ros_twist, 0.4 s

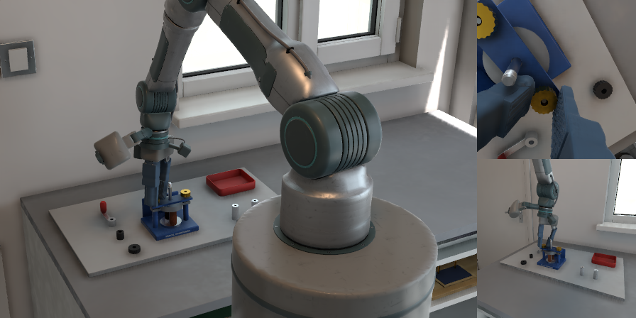R 602 89 104, -9 11 -99, -63 76 14, 22. Base. Camera -915 680 977, 80 -43 -43, -47 -88 1

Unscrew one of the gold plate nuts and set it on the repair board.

twist: {linear: {x: -0.010, y: -0.018, z: 0.000}, angular: {x: 0.00, y: 0.00, z: 1.89}}
gripper: {position: 0.013}
cmd_vel: {linear: {x: 0.000, y: 0.000}, angular: {z: 0.000}}
